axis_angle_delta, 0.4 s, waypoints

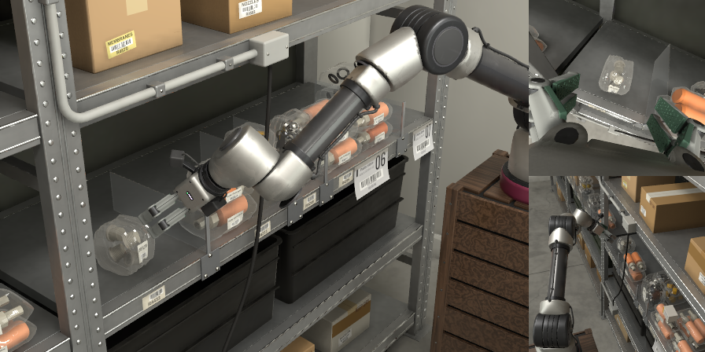R 963 -531 946, 10 -73 -67, -99 -13 0, 112. Camera 1871 469 1692, -69 -57 -45, -64 77 -1

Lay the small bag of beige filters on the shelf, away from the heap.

position: 0.0 0.2 0.2; rotation: -0.17 0.50 -0.85 0.6
